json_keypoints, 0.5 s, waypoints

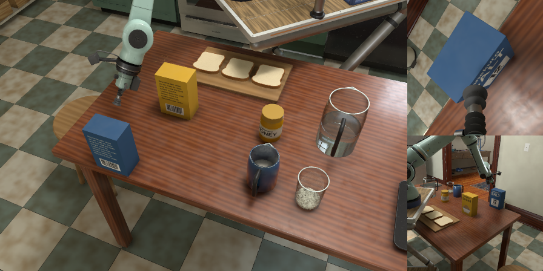R 850 359 211, 53 25 -81, 8 -97 -25, 40. Camera 872 1164 924, -21 -63 -75, -93 37 -4
{"arm": {"points": [786.7, 329.0, 308.3, 847.4, 388.3, 218.4, 852.5, 330.3, 203.6]}}

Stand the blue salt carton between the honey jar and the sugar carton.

{"arm": {"points": [853.3, 368.0, 298.9, 895.8, 419.1, 194.6, 901.7, 360.1, 185.3]}}
